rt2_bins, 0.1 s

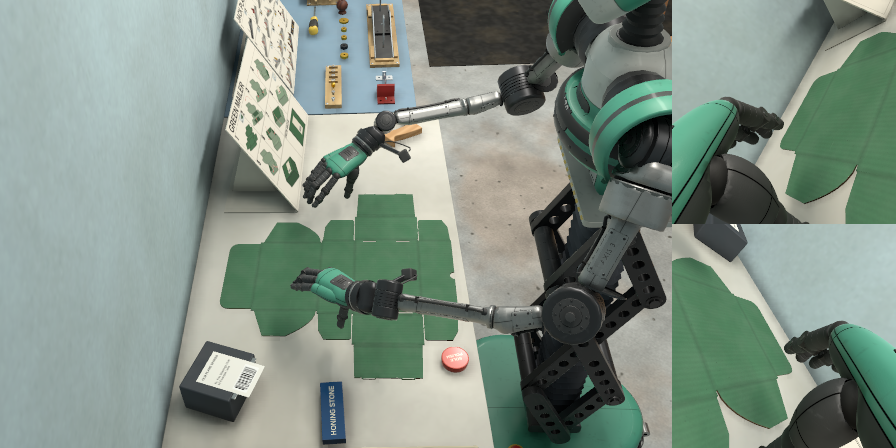R 563 -170 900, 37 18 -91, 65 66 39, 96, tips 15 -12 123, 21 106 124, 4 106 125, -13 107 122, -28 104 102. L 566 160 904, 38 -17 -91, -65 66 -39, 96, tips 15 12 123, 21 -106 124, 4 -106 125, -13 -107 122, -28 -104 102. Base. Camera 458 1161 2085, 5 -72 -69, -100 -4 -4

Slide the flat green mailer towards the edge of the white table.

0 128 128 119 128 128 129 0 128 128 128 128 128 128 128 128 128 128 128 128 128 128 128 128 128 118 128 128 128 0 128 128 128 128 128 128 128 128 128 128 128 128 128 128 128 128 128 128
